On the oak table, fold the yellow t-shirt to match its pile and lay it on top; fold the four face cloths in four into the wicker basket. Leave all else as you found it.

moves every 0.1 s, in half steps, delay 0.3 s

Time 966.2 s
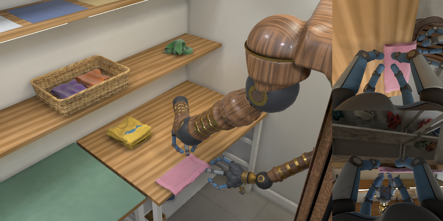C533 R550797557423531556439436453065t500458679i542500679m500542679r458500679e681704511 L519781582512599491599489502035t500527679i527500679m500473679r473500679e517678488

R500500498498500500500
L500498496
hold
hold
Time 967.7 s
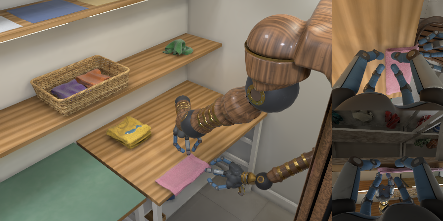C533 R550797557423531556441433456065t500458679i542500679m500542679r458500679e680704512 L520782585510599490599490502035t500527679i527500679m500473679r473500679e521675495

R486498510
R486500510
R486500512
R486498510
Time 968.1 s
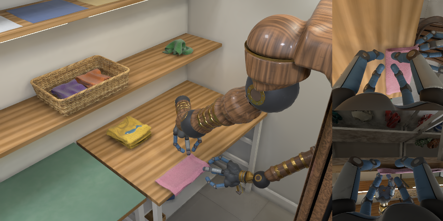C533 R547797559423531556441432456065t500458679i542500679m500542679r458500679e678705512 L520782585510599490599490502035t500527679i527500679m500473679r473500679e521675495

R488498508
R490498508
R492498506
R496498502
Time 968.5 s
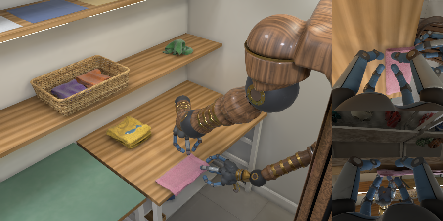C533 R544797562423531556441433456065t500458679i542500679m500542679r458500679e675705513 L520782585510599490599490502035t500527679i527500679m500473679r473500679e521675495

hold
hold
R502498498t500505500i495500500m500495500r505500500
R502496500
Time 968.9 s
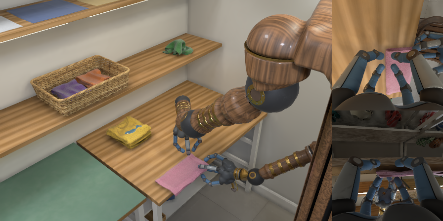C533 R542797564423531556441432456065t500458679i542500679m500542679r458500679e673706513 L520782585510599490599490502035t500527679i527500679m500473679r473500679e521675495

R500494500t500505500i495500500m500495500r505500500
R500494500t500505500i495500500m500494500r506500500
R502494500t500505500i495500500m500495500r505500500
R502494500t500505500i495500500m500494500r506500500
R500494500t500505500i495500500m500494500r506500500
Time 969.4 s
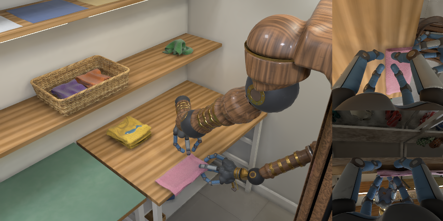C533 R543797564423531556441433456055t500463679i538500679m500538679r462500679e674706513 L520782585510599490599490502035t500527679i527500679m500473679r473500679e521675495

R500494500t500505500i495500500m500494500r506500500
R500494500t500505500i495500500m500494500r506500500
R498494500t500505500i495500500m500494500r506500500
R498494500t500506500i495500500m500494500r506500500
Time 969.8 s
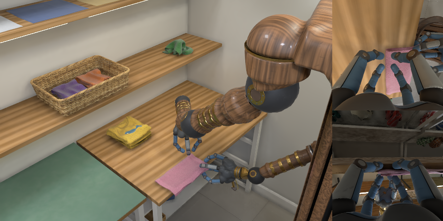C533 R543796564423531556441433456043t500469679i532500679m500532679r468500679e675705513 L520782585510599490599490502035t500527679i527500679m500473679r473500679e521675495

R498492500t500506500i495500500m500494500r506500500
R498492500t500506499i494500499m500494499r506500499
R496492502t500506499i494500499m500493499r507500499
R496494502t500506499i495500500m500494499r506500499
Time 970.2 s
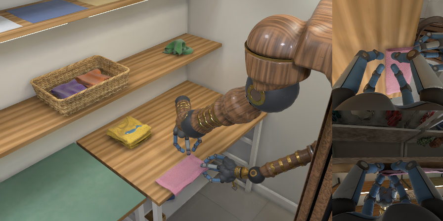C533 R544795565423532556440433456031t500474679i526500679m500525680r475500680e676705512 L521782585510599490599490502035t500527679i527500679m500473679r473500679e521675495

R496494502t500505500i496500501m500494500r506500500
R496492502t500505500i495500500m500494500r506500500
Rt500506499i494500499m500493499r506500499
R494494504t500507499i492500499m500491498r508500499
